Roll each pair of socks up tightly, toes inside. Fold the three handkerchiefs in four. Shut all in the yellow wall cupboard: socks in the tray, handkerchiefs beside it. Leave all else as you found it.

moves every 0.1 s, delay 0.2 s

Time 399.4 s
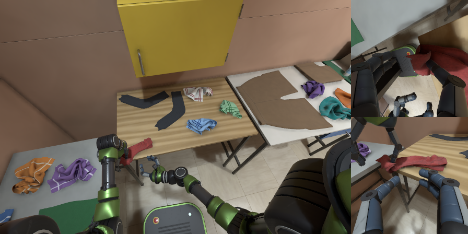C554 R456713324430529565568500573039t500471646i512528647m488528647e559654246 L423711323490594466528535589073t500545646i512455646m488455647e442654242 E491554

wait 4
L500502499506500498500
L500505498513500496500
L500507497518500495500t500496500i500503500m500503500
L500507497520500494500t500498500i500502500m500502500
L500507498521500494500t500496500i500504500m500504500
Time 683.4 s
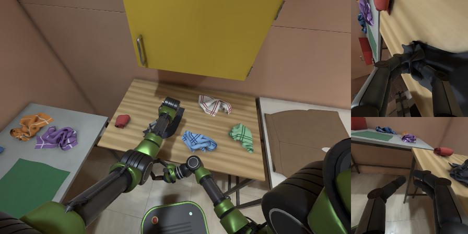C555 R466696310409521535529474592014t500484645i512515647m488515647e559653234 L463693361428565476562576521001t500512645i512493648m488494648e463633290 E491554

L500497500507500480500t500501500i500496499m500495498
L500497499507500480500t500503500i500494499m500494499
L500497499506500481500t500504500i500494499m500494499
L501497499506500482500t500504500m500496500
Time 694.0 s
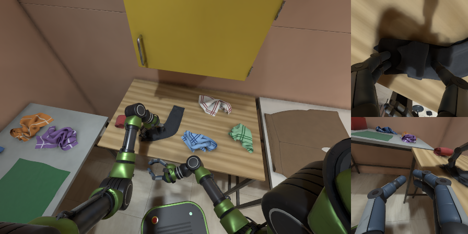C555 R466696310409521535529474592014t500484645i512515647m488515647e559653234 L464695361493600498595508531086t500555645i512452647m488452647e444647271 E491554

L496500498500500499500t500503500i500495500m500494500
L496500498501500499500i500496500
L496500498t500504500i500495500m500495500
L496500498501500499500
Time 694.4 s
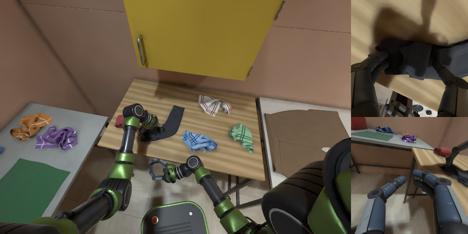C555 R466696310409521535529474592014t500484645i512515647m488515647e559653234 L462695361495600498595506531095t500559645i512447647m488447647e444647271 E491554

L496500498t500504500i500495500m500495500
L496500498500500499500t500503500
L497500498500500499500t500505500i500495500m500494500
L497500498
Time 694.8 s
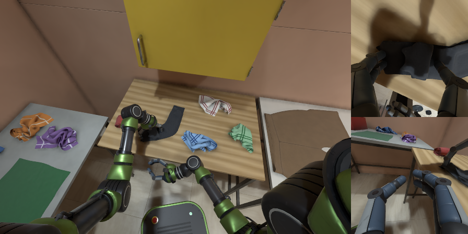C555 R466696310409521535529474592014t500484645i512515647m488515647e559653234 L461695360496600499595504531103t500563645i512442647m488443647e443648270 E491554

L497500498500500499500t500505500i500495500m500495500
L496500498
L496500498t500505500i500495500m500495500
L496500498
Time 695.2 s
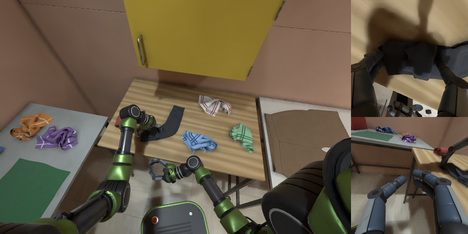C555 R466696310409521535529474592014t500484645i512515647m488515647e559653234 L460696360497600499595503531114t500568645i512437647m488437647e442648269 E491554

L497499498t500504500i500495500m500495500
L497499498501500499500
L497499498t500504500i500495500m500496500
L496500498
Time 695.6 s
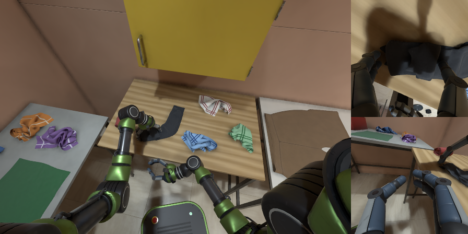C555 R466696310409521535529474592014t500484645i512515647m488515647e559653234 L459696360497600499595503531125t500573645i512431647m488431647e442648269 E491554

L496500498
hold
Lt500499500
hold
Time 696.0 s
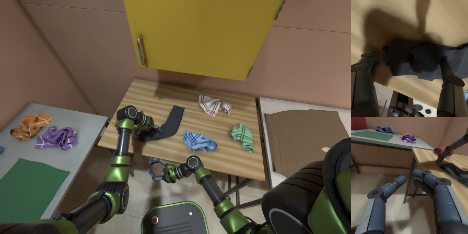C555 R466696310409521535529474592014t500484645i512515647m488515647e559653234 L458696359498600500595502531126t500577645i512427647m488428647e441648268 E491554

Lt500498500
Lt500498500
hold
Lt500498501
L500498499500500501500
L501496500499500503500
L503493500498500505500t500498500
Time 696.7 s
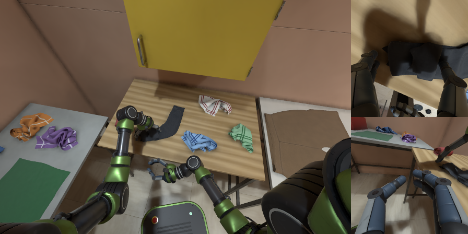C555 R466696310409521535529474592014t500484645i512515647m488515647e559653234 L457696359498600500595502531126t500574645i512427647m488428647e441649268 E491554

L504491500498499507500
L503491500497499508500
L503491500497499508500t500501500
L504492501498500507500t500498500i500503500m500502500
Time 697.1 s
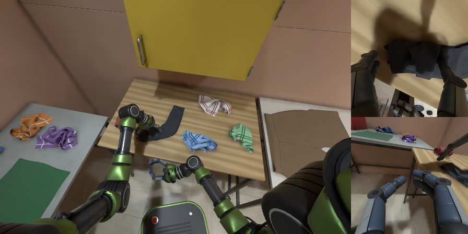C555 R466696310409521535529474592014t500484645i512515647m488515647e559653234 L458694359493600498595508531126t500572646i512427647m488428647e442648269 E491554

L504494501498500505500t500495502i500503501m500502501
L504497501499500504500t500498500i500501500m500500499
L505499500499500503500t500496499i500504499m500503499
L504500500i500503499
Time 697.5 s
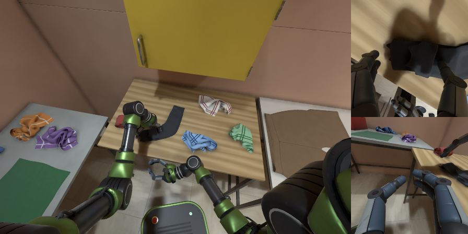C555 R466696310409521535529474592014t500484645i512515647m488515647e559653234 L459692360485599495594516531123t500570646i512430647m488429647e444647271 E491554

L505499501500500502500t500496500i500504500m500504500
L505499501499500502500t500495500i500505500m500505500
L505499501499500502500t500495500m500505500
L504500501499500502500t500495500i500504500m500505500
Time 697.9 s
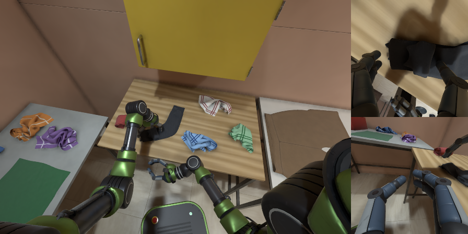C555 R466696310409521535529474592014t500484645i512515647m488515647e559653234 L460692360483598494593518531115t500566645i512434647m488433647e445646273 E491554

L504500501500500502500t500496500i500504500m500504500
L504500501500500503500t500495500i500504500m500504500
L505499500i500504500m500504500
L505499500499500503500t500495500i500504500m500505500
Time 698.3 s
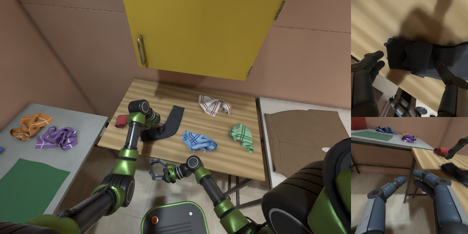C555 R466696310409521535529474592014t500484645i512515647m488515647e559653234 L462692361480598493593521531103t500560645i512440647m488439647e446646274 E491554

L505499500t500496500i500504500m500505500
L505500501499500502500t500495500i500504500m500505500
L504500501499500502500t500495500i500505500m500505500
L504500501499500502500t500495500i500505500m500505500
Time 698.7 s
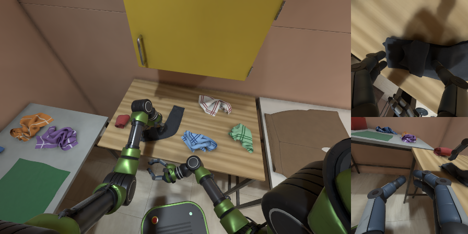C555 R466696310409521535529474592014t500484645i512515647m488515647e559653234 L463692361477597492592524530093t500554645i512444647m488445647e447645275 E491554

L504499501500500502500t500496500i500505500m500505500
L505499501500500502500t500495500i500505500m500505500
L505499500500500503500t500496500i500505500m500505500
L505500500t500495500i500505500m500505500
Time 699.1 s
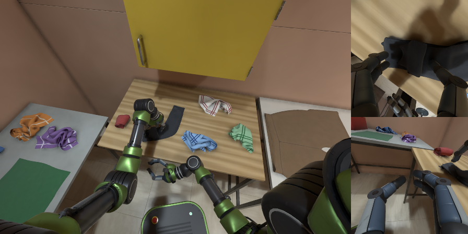C555 R466696310409521535529474592014t500484645i512515647m488515647e559653234 L465692362475596491592526530082t500549645i512450647m488450647e448645276 E491554

L504500500499500502500t500496500i500505500m500505500
L504500501t500495500i500505500m500505500
L504501501500500499500t500495500i500505500m500505500
L503501500501500497500t500495500i500505500m500505500
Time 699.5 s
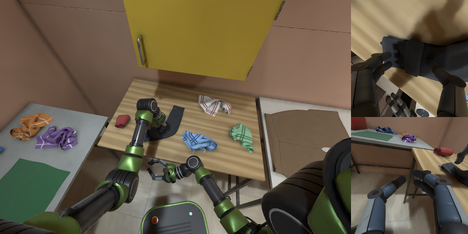C555 R466696310409521535529474592014t500484645i512515647m488515647e559653234 L466692362472596491591529530071t500544645i512455647m488456647e449644277 E491554

L503502500502500496500t500496500i500505500m500505500
L502502499502500495500t500495500i500505500m500505500
L502503500502500495500t500496500i500505500m500505500
L501503500502500493500t500497500i500505500m500504500
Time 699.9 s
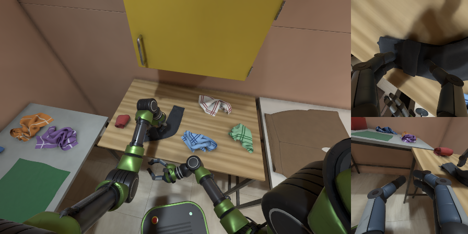C555 R466696310409521535529474592014t500484645i512515647m488515647e559653234 L467693362475597492592526530060t500538645i512461647m488462647e449644277 E491554

L500504499504500489500t500497500i500503500
L498504499505500485500t500499500
L498505498506500483500i500501500m500501500
L497504498505500484500i500501500
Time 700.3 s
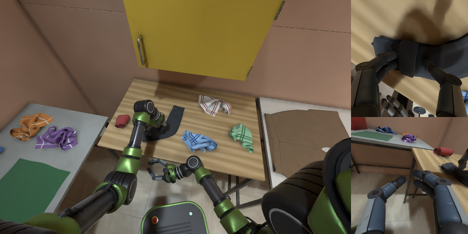C555 R466696310409521535529474592014t500484645i512515647m488515647e559653234 L468694363484599495594517531052t500534645i512466647m488466647e448645276 E491554

hold
L499501499502500495500
hold
hold
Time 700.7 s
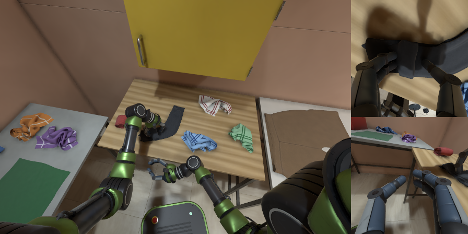C554 R471696318408521534528474592014t500484645i512515647m488515647e565653243 L473696370500600500595500532051t500534645i512466647m488466647e450647279 E491554

hold
L500500499
L500502499
L500503499
L500504499
L500505499
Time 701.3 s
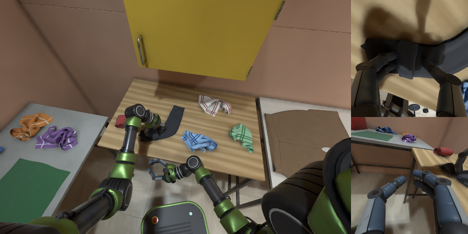C555 R466696310409521535529474592014t500484645i512515647m488515647e559653234 L468696363501600500595499531051t500534645i512466647m488466647e444647271 E491554

L500505499
Lt500504500i500498500m500498500
L499504499i500497500m500497500
L497503498t500507500i500494500m500494500
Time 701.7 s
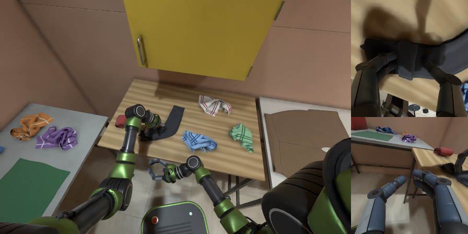C554 R471696318408521534528474592014t500484645i512515647m488515647e565653243 L472696371500600500595500532051t500534645i512466647m488466646e450648279 E491554

L496503498t500507500i500494500m500494500
L495503497t500510500i500491500m500491500
L496503497i500491501m500491501
L496503497t500510500i500488501m500489501
